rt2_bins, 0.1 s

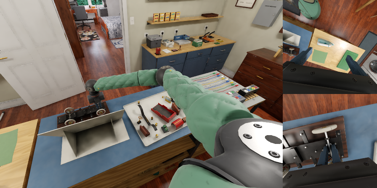R 874 -140 62, 0 -1 -100, -12 -99 1, 12. L 469 650 656, 0 0 -100, 0 100 0, 110. Base. Head -34 41. Camera 132 -42 789, 62 -42 -66, -56 -83 1

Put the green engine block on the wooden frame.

0 126 125 137 128 128 128 226 128 128 128 128 128 128 0 128 128 128 128 128
